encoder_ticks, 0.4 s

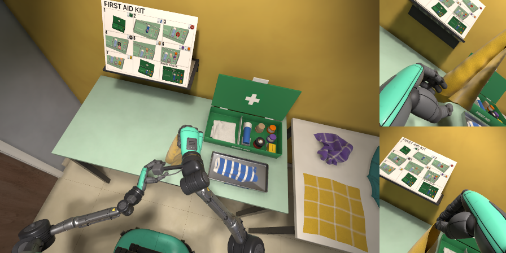R joints 66 32 -37 116 32 -76 51, 573 -55 402, 48 34 -81, 84 7 53, 0, tips 16 42 124, 17 52 126, 4 46 125, -13 47 122, -28 49 109. L joints 23 38 -56 120 -43 -44 155, 497 1 159, 57 -80 -20, -82 -55 -15, 31, tips 15 -24 124, 21 -70 125, 4 -70 126, -13 -71 122, -27 -73 109. Torso joints 271. Base. Camera 272 -130 1019, 48 7 -87, 24 -97 5
2800,2413,1628,3366,2412,1189,2623,0,16,42,124,17,52,126,4,46,125,-13,47,122,-28,49,109,2313,2483,1407,3408,1556,1542,3807,31,15,-24,124,21,-70,125,4,-70,126,-13,-71,122,-27,-73,109,271,0,0,2048

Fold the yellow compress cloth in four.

2800,2413,1628,3366,2413,1189,2622,0,18,69,112,20,35,119,5,40,121,-13,47,122,-28,50,109,2336,2436,1400,3369,1566,1542,3786,31,15,-23,125,21,-70,126,4,-70,125,-13,-71,122,-27,-72,109,271,0,0,2048
